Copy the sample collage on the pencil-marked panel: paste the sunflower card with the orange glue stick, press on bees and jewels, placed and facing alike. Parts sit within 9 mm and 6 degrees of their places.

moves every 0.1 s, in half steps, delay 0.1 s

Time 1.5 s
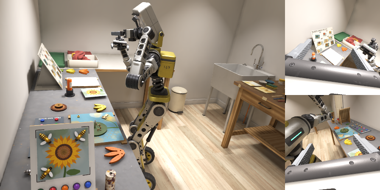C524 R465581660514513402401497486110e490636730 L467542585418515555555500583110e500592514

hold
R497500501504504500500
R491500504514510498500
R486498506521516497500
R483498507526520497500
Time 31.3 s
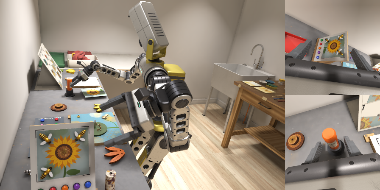C524 R389640600428564474467501594078e489631642 L481576374414551497473459587110e544608413

R568466523478508496500
R558486520469512495500
R552498518465514493500
R547502518465516493500
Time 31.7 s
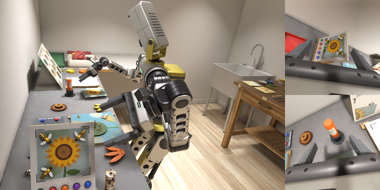C524 R403634605427561468474519595090e502629648 L481576374414551497473459587110e544608413

R544504518467516494500
R546504517467514494500
R546504517467514494500
R547504518467514494500
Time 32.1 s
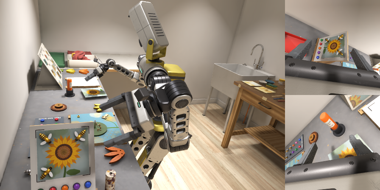C524 R413634609426555461486544589090e515635645 L481576374414551497473459587110e544608413

R547502518467514494500
R545502519468514493500
R544502518468514493500
R544504518467516494500
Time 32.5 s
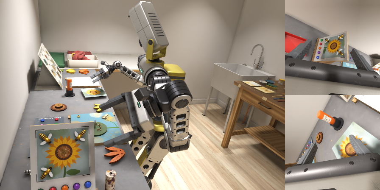C524 R423635613424548457498565576090e528639638 L481576374414551497473459587110e544608413

R545502519468516496500
R547502518468514496500
R546502517467514494500
R544502518467514494500
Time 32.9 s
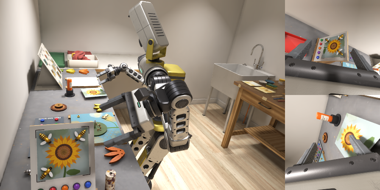C524 R433635617420540455508581558090e540642629 L481576374414551497473459587110e544608413

R544502521467514494500
R545502519467514494500
R545502519467514494500
R542508517469514495500
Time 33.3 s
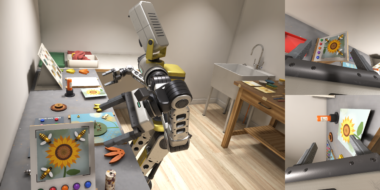C524 R443635621417532454517592534090e550642619 L481576374414551497473459587110e544608413

R535520515469514495500
R521532509475510496500
R500544500486506498500
R488544494494502499500
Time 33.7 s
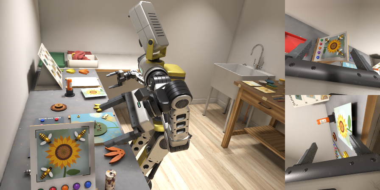C524 R449640624414526456523597513090e556642610 L481576374414551497473459587110e544608413

R491526494
hold
hold
R484504494e487510499
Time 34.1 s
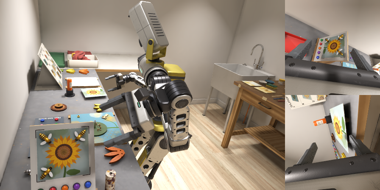C524 R448645623414525456523597512090e555643608 L481576374414551497473459587110e544608413

R469510487e476514500
R466512487
R471512486
R475510486
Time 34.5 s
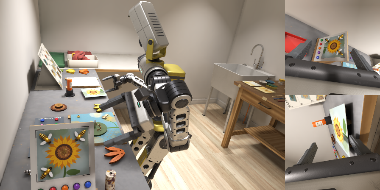C524 R442647620414526456523597512090e551645608 L481576374414551497473459587110e544608413

R476508487
R485506493
hold
hold
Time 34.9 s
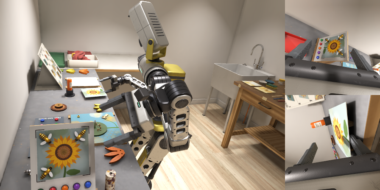C524 R438649618414526456523597512090e548647608 L481576374414551497473459587110e544608413

R500500500500500500470
hold
hold
hold
R500498500500500500470
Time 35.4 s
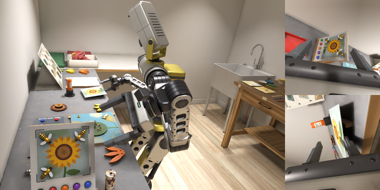C524 R438649618414526456523597512060e548647608 L481576374414551497473459587110e544608413

hold
R500500500
hold
R500500500500500500470
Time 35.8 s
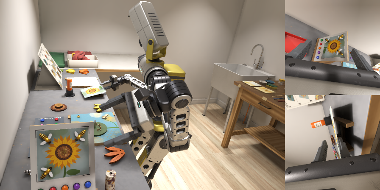C524 R438648618414526456523597512030e548647608 L481576374414551497473459587110e544608413

hold
hold
hold
hold
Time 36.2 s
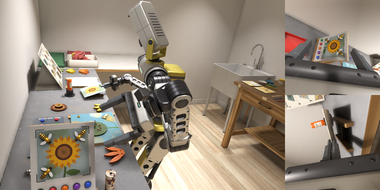C524 R438648618414526456523597512000e548647608 L481576374414551497473459587110e544608413

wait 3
R504474509
R502448523500502500500
R477456548500504500500
R448478568500504500500
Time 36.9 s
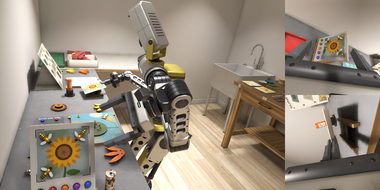C524 R438642622414526457523597512000e548646612 L481576374414551497473459587110e544608413

R432492580500506500500
R428498582500508500500
R430502581500508500500e424498549
R429504580500506500500
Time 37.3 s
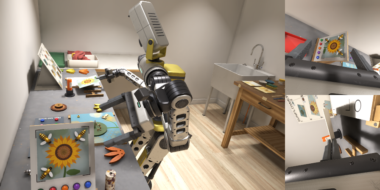C524 R423640639412526461524597511000e534646625 L481576374414551497473459587110e544608413

R427504581500506500500
R430502581500508500500
R430506578500508500500
R436512572502508499500
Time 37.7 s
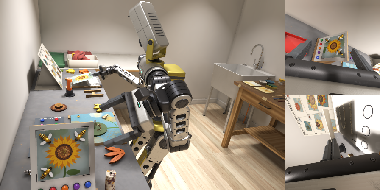C524 R408641656410526464524597509000e518643635 L481576374414551497473459587110e544608413

R457528550
R478540525
R493532507500502500500
hold
